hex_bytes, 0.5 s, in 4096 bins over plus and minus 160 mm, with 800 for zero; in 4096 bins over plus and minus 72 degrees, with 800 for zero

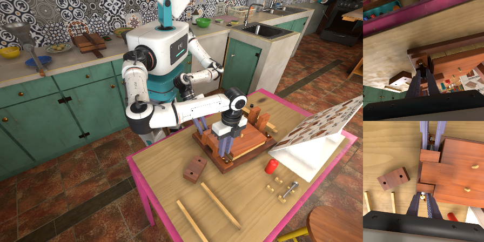R 186 582 443, 4 100 -6, 88 0 48, 21. L 114 591 571, 43 71 -56, 86 -12 50, 19. Base. Camera 678, 1 68 73, 100 -1 0

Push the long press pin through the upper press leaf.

7C27FB805800800800FFF8448017BE7FE8017FDFFF800800800
